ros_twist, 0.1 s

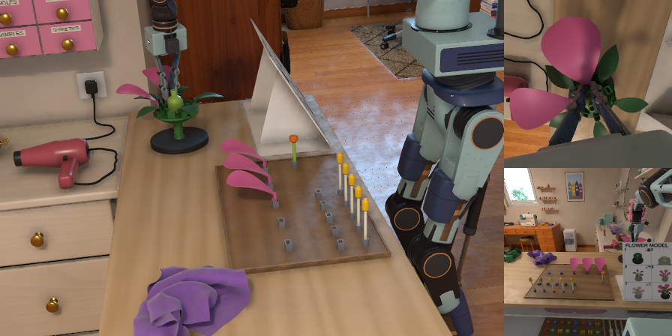R 735 -117 921, 6 -12 -99, -92 -39 0, 12. Base. Camera 650 1708 1527, -6 -90 -42, -99 10 -7

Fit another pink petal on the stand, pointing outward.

twist: {linear: {x: 0.000, y: 0.000, z: -0.020}, angular: {x: 0.00, y: 0.00, z: 0.00}}
gripper: {position: 0.000}
cmd_vel: {linear: {x: 0.000, y: 0.000}, angular: {z: 0.00}}
